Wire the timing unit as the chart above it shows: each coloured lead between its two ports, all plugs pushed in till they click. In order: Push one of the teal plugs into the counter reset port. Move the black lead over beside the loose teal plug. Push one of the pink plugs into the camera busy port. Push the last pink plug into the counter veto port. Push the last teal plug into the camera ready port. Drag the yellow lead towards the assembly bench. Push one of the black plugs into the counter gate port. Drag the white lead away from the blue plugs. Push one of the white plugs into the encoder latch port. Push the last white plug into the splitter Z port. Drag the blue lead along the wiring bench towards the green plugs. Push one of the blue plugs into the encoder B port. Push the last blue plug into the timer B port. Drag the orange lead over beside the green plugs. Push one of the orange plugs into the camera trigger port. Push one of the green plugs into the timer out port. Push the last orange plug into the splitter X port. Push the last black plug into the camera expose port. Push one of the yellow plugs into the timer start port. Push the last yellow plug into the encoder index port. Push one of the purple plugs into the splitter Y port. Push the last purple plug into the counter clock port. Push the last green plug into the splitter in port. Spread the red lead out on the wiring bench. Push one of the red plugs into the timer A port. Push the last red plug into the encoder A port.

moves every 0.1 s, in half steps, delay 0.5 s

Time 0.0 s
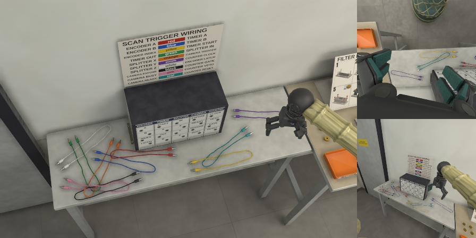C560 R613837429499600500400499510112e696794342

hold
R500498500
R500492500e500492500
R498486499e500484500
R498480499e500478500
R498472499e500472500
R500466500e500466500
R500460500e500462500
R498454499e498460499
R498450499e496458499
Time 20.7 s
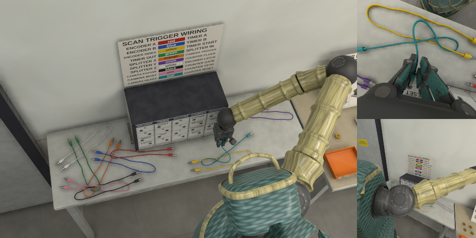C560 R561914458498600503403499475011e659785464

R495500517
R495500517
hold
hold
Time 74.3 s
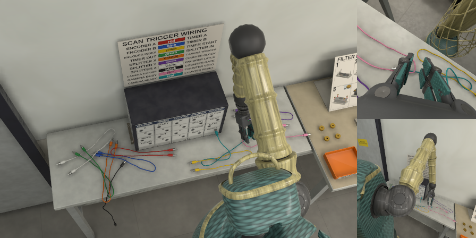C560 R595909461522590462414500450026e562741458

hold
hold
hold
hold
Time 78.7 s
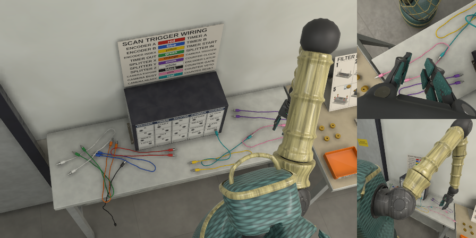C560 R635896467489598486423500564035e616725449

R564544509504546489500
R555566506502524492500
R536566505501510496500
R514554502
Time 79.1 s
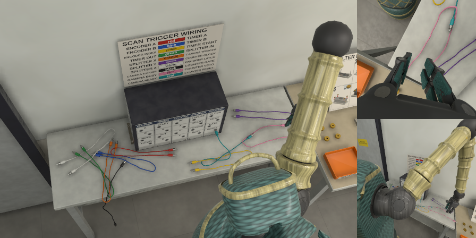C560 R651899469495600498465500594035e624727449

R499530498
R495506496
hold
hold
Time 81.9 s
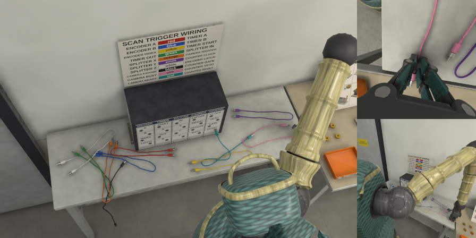C560 R664926472501600500486500599012e643751459

R495446496
R485422495
R470404489
R440406484500492500500
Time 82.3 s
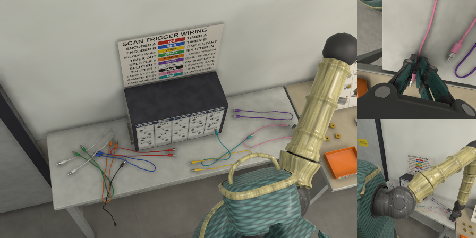C560 R664925472502600500486500599011e641750459

R415420476500482500500
R397444468498468499500
R389468466498454499500
R386484469500448500500
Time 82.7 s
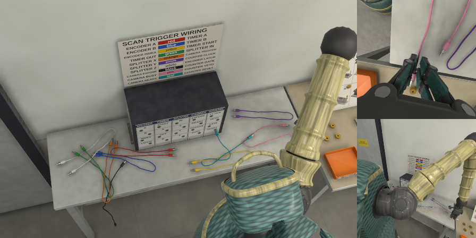C560 R662910472501600501486500599011e631735453

R387492472499446502500
R393498474499446502500
R394502476499444502500
R391500473499444502500
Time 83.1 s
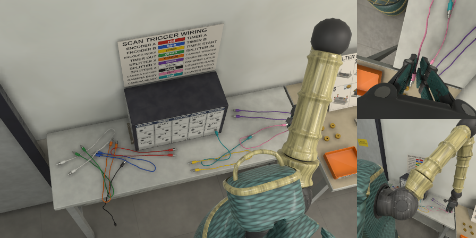C560 R641897466502600501463500593011e616721446

R384496469499446502500
R381498466501446502500
R383500466501446502500
R386502469499446502500
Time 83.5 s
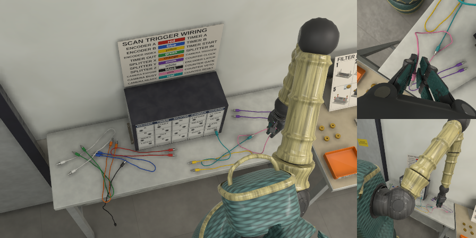C560 R619895460503600502432500574011e610719445

R388506476499444502500
R388510476501446502500
R384512475501448502500
R387520480499454502500
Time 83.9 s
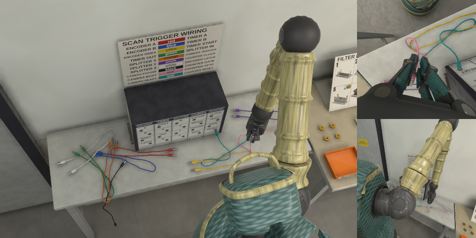C560 R593895453502600503408500539011e595718445

R394536491499464502500
R415558512499480502500
R439570528
R465562531
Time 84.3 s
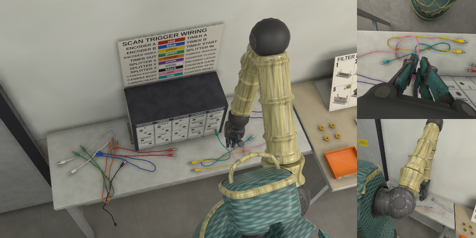C560 R565897447500600504400501493011e567720442

R486544525501502502500
R495522515
R498506508
hold
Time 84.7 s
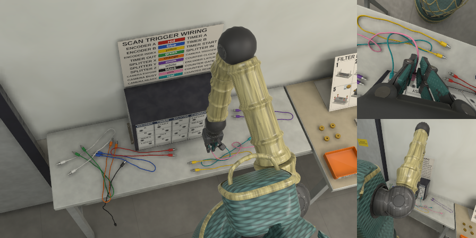C560 R545909448500600503403501475011e548732445

R499498502
hold
hold
hold
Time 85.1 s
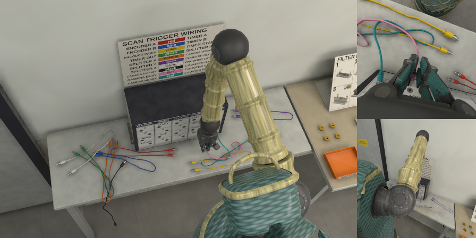C560 R543915452499600503403500476011e548738450

hold
hold
hold
hold
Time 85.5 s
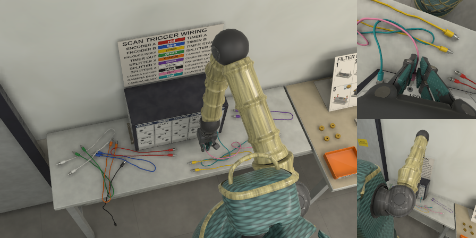C560 R543915452499600504403500476011e548738450

R494498505496504501500
R491496510494508500500
R493496510
R495498509
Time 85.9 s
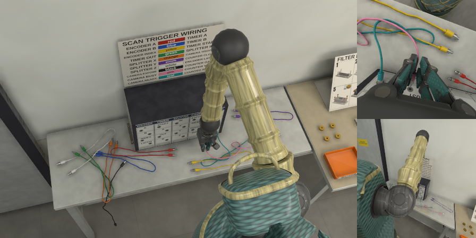C560 R543915452499600504403500476011e548738450

R497498510
R496498511
R496500513
R495500515
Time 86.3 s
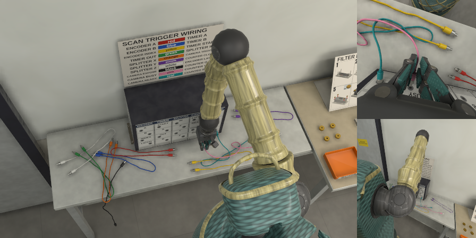C560 R542915454499600501402499480011e548737449

R497500518
R497500518
R497500518
R498502514504502501500
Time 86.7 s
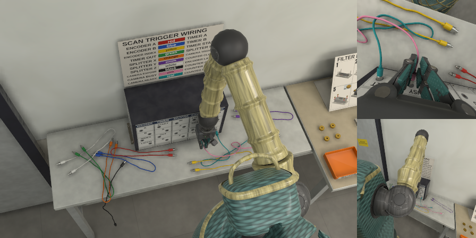C560 R541914456499600500402499480011e547737449

hold
hold
hold
hold
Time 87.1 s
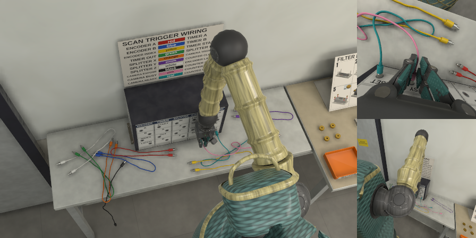C560 R541914458499600501402499479011e547737449

R498500508
R499500504501502498510
hold
hold
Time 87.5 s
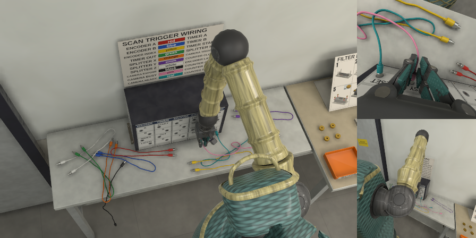C560 R541915458498600502402499479011e548738450

hold
R500498500498500499500
R501492496
R503482490
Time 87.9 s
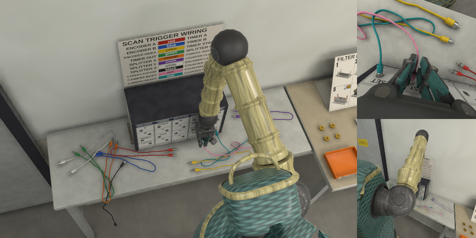C560 R541915458499600503402499480022e547737449

R508468481
R516456474
R543446469500504500500
R571440474500512500513
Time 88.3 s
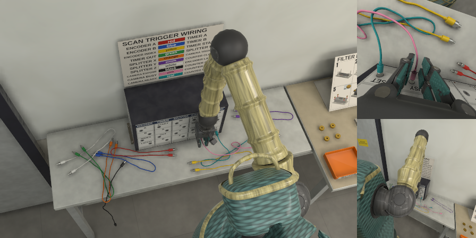C560 R541914458499600503402499480022e547737449

R597456490498532499500
R613476507498550499500
R618492517499560498500
R621498522499564498500
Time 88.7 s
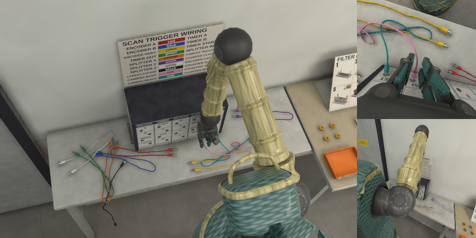C560 R546905453499600503402499481022e552728443

R620498524501564498500
R622500525501564498500
R622504525501564498500
R622506527499564498500
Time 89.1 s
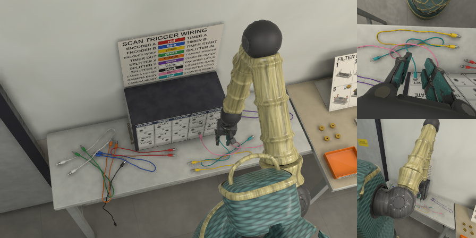C560 R570898453499600502401499515035e574721445

R620512526499562498500
R616520525501558496500
R602542521501542496500
R582562519501522498500
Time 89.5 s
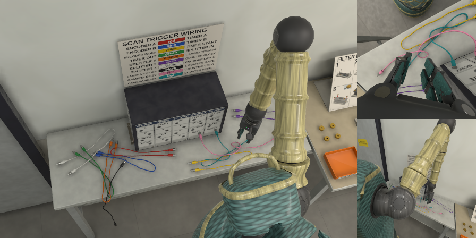C560 R596898458499600502420498559035e598721448

R550566513501510498500
R522556505
R504530499
R497508497
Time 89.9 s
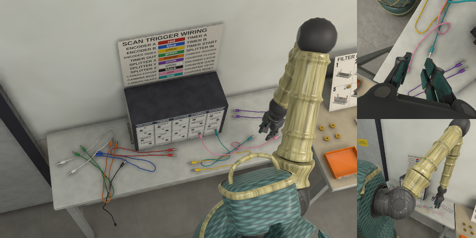C560 R621904463500600501450499586035e615727451

hold
hold
hold
hold
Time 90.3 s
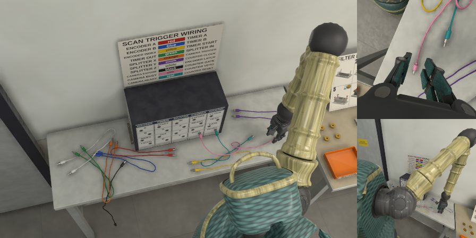C560 R628916465501600501454500589035e626738457

hold
hold
R500500500
hold
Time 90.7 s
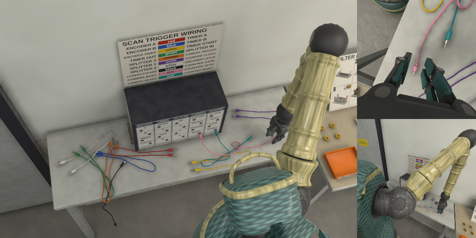C560 R627915464501600501454499589035e626738457

hold
hold
hold
R498518501500494500490
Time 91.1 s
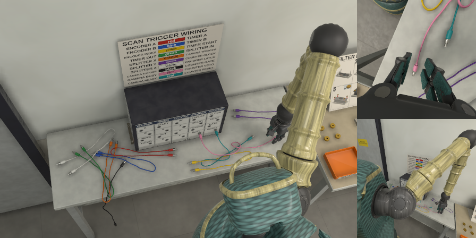C560 R628916465501600501454500589035e626738457

R495534503500490500500
R496538501
R499532502500498500500e521532513
R500524500e520524508
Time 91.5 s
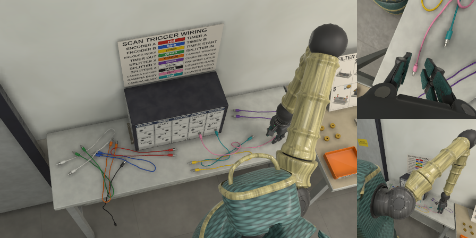C560 R628916465501600501454500589035e626738457

R499516498e515518507
R499508498e510510503
R498504499500500500476e506506502
hold
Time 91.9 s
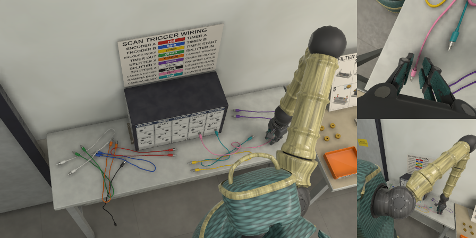C560 R627923465501600501450500586025e629744460

hold
hold
hold
R501492498
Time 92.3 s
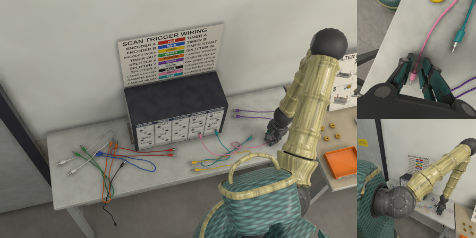C560 R627926466501600501449500586024e632748461

R501482498
R498464499
R496446499
R489418496
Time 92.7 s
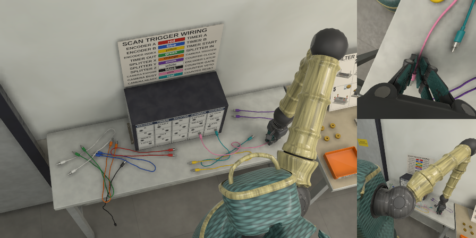C560 R627926466501600501449500586011e632748462

R483398495500498500500
R462392493498488499500
R441398488499476498500
R417416485501458498500
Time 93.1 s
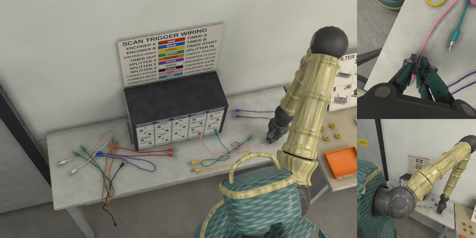C560 R627920466501600501449500586011e630744460

R401434482500440500500
R395446481498428499500
R390454477498424501500
R385458473499422502500
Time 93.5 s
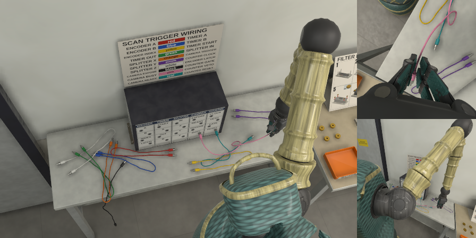C560 R620896464501600501441500581011e607720446

R386462469501422502500
R388472462499422502500
R392488463499426502500
R410526485499452502500
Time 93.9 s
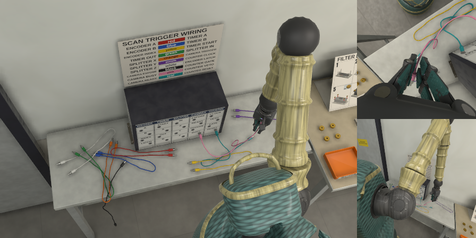C560 R597883460502600502409501542011e586708434

R434562509499480502500
R461568524
R484552524
R494526513
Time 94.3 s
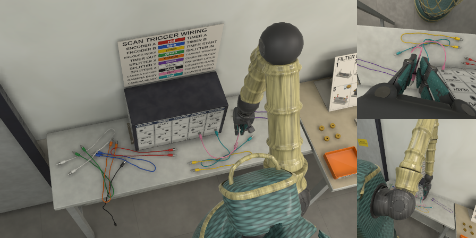C560 R572877452500600503401501485011e572703423

R497506503
hold
hold
R499500502
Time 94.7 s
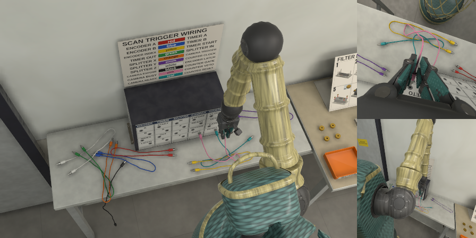C560 R563890456500600502403500476011e565713435

hold
hold
hold
R499498498
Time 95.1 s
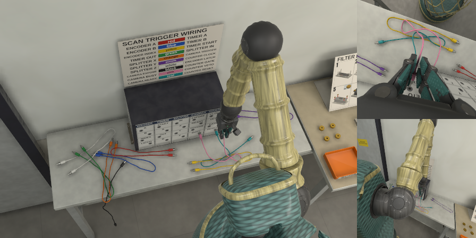C560 R562891457499600503403500477011e566714436

R499498498
hold
hold
R496498505498500501500
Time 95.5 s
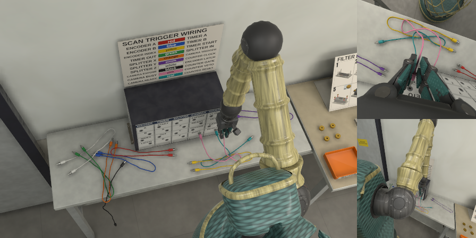C560 R563890457499600503403500477011e566714436

R493498510
R495498511498498499500
R496500507
R496500507500500500500
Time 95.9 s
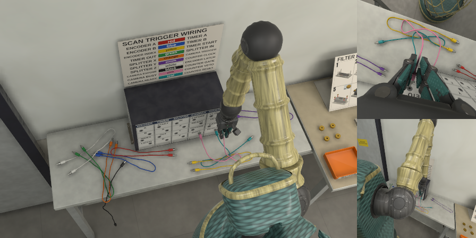C560 R562890457499600503403500477011e566714436

R497498510
R498498512
R497500518
R495500524
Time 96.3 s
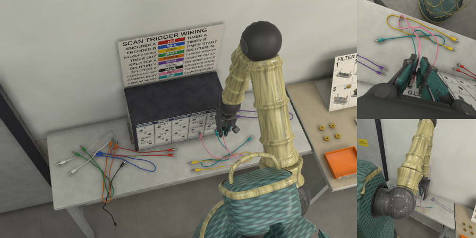C560 R561890459499600501403500476011e565714436

R494500525
R494500527508500502500
R493500523510500503500
hold
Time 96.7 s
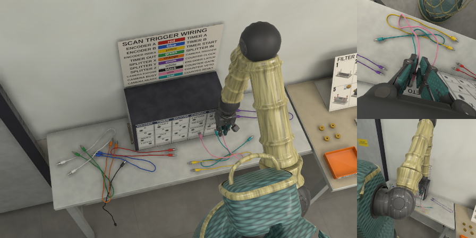C560 R561890460499600500403499476011e565715436

hold
R496498507
hold
hold
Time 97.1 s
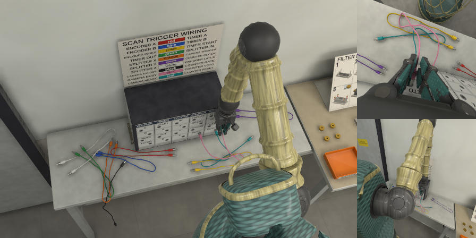C560 R561890462499600501403499476012e565715437

R496498505
R497498503504500501510
R498498501504500501507
hold
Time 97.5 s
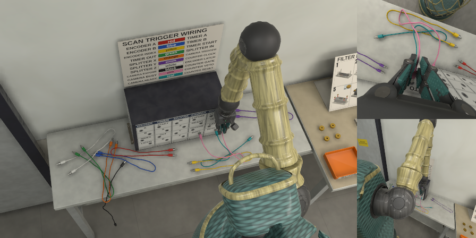C560 R561890462499600502403499476011e565716437

hold
R501500496
R503502482508500502500
R506504468516500503500
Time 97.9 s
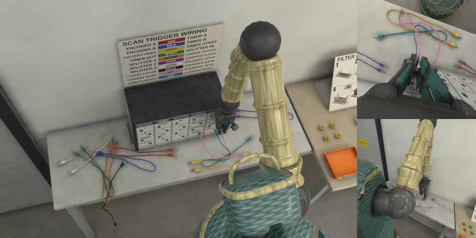C560 R560890463499600503403499476015e565715437

R505502476511500504500
R500500492504500501481
hold
hold
